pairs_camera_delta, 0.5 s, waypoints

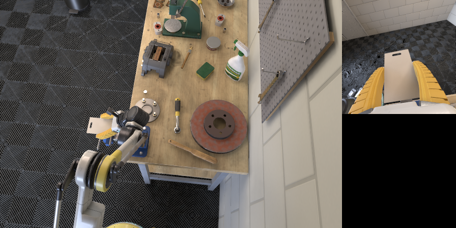R -331 61 1368, -75 19 63, 10 -91 39, 78. Camera 2350, 1 -40 -92

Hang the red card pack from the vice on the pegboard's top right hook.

position x=+7 y=-34 z=-73 rotation rx=+0.5 ry=+0.6 rz=+1.4 grip=-3
